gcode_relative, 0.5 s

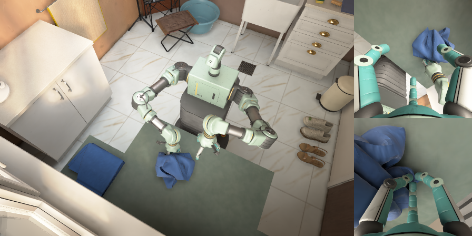R 482 -45 819, 0 0 -100, -98 18 0, 8, tips 0 -8 148, 12 6 149, -13 7 149. L 473 147 1061, 16 0 -99, 97 -17 16, 110, tips 0 63 147, 54 -31 147, -55 -31 147. Base. Camera 932 217 2183, -44 -23 -87, -46 89 0

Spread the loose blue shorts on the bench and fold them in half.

T1 G91 G1 X0.2 Y0.0 Z0.8 A0.0 B0.0 C0.0 S40.9
T1 M100 (thumb) 0.0 25.7 -21.5
T1 M100 (index) -35.2 -19.6 -33.6
T1 M100 (middle) 36.7 -21.1 -31.9
T2 G91 G1 X0.0 Y-0.1 Z0.4 A0.0 B0.0 C0.0 S110.4
